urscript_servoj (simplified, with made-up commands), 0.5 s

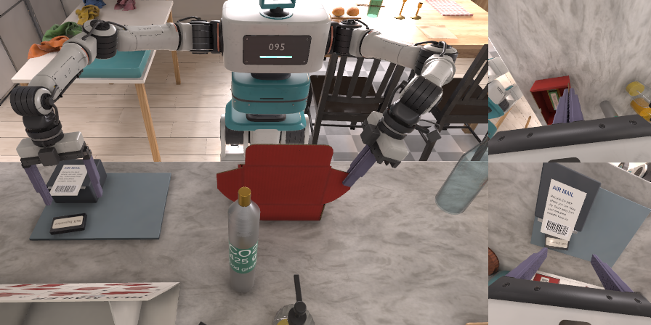R joints 115 58 -123 54 -69 80 -18, 556 -537 118, 17 5 -98, -19 98 2, 111. L joints 101 34 -88 71 -69 89 -52, 558 153 173, 0 -33 -95, 100 -1 1, 2. Torso joints 380. Base. Camera 1107 -127 776, -71 3 -70, 2 100 2
right: servoj([2.0125, 1.0038, -2.1436, 0.9496, -1.1989, 1.3938, -0.3159])
right: rq_move(34)
left: servoj([1.7684, 0.6010, -1.5352, 1.2423, -1.2042, 1.5526, -0.9085])
left: rq_move(252)
set_torso([0.380])
set_base([0.000, 0.000, 0.0000])

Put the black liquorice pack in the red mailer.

right: servoj([1.8873, 0.8816, -2.0977, 0.5842, -1.1368, 1.4339, -0.5376])
left: servoj([1.7688, 0.5997, -1.5356, 1.2411, -1.2041, 1.5540, -0.9081])
left: rq_move(254)
set_base([0.000, 0.000, 0.0002])
